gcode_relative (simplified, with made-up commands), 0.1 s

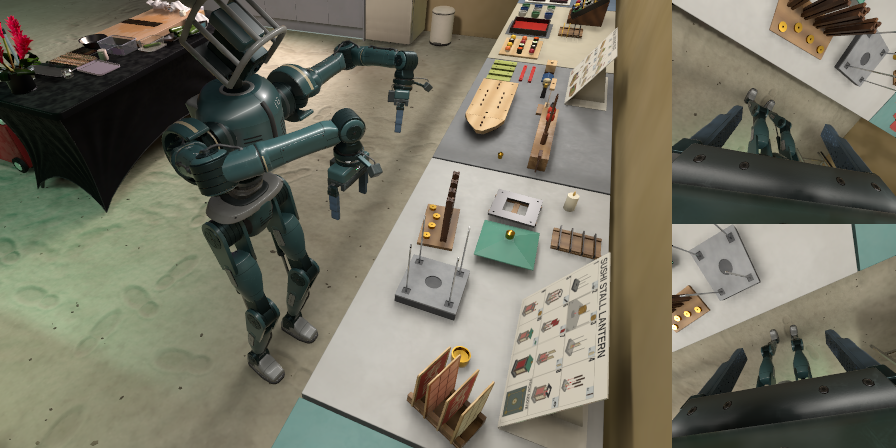R 491 -111 396, 0 0 -100, 0 -100 0, 110. L 350 396 322, 10 -32 -94, 43 -84 33, 110. Base. Camera 981 -825 1086, -45 60 -66, 82 57 -4

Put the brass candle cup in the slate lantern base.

T2 G91 G1 X4.8 Y-4.5 Z-2.9 A0.4 B0.3 C-1.3 S110.0
